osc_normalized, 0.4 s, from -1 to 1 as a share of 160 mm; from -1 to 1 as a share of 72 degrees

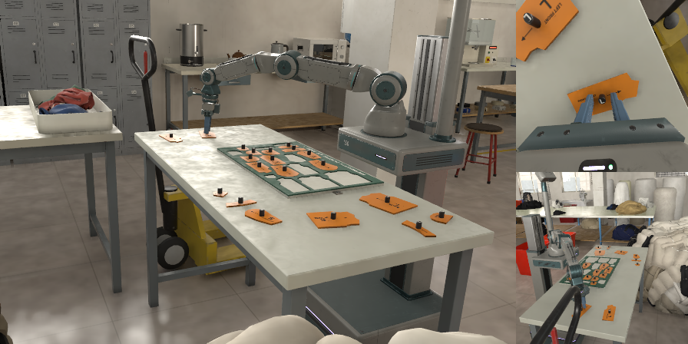R 523 -575 844, 7 -4 -100, -48 -88 0, 32. Base. Camera 1276 1430 1329, -43 -85 -30, -90 44 4

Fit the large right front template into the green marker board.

[0.006, -0.001, -0.002, 0.000, 0.000, 0.000, 1.00, 0.000, 0.000, 0.000]
